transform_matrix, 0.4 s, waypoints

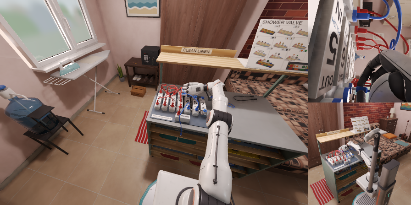R 813 113 955, 45 74 -50, -75 62 22, 0, tips 20 53 153, 27 81 158, 9 63 89, -15 61 80, -31 59 72. Base. Head 14 43. Camera 23 175 1541, 71 17 -69, 23 -97 0
matrix: -0.475 -0.754 0.454 0.813 -0.278 0.617 0.736 0.113 -0.835 0.223 -0.502 0.955; gripper: 0.000; thumb: 0.020 0.053 0.153; index: 0.027 0.081 0.158; middle: 0.009 0.063 0.089; ring: -0.015 0.061 0.080; little: -0.031 0.059 0.072
base: 0.000 0.000 0.000
head: 0.236 0.757

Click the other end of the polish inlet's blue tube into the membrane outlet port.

matrix: -0.437 -0.763 0.475 0.812 -0.286 0.619 0.731 0.114 -0.853 0.184 -0.489 0.950; thumb: 0.027 0.067 0.147; index: 0.030 0.063 0.148; middle: 0.009 0.064 0.089; little: -0.030 0.059 0.073
base: 0.000 0.000 0.001
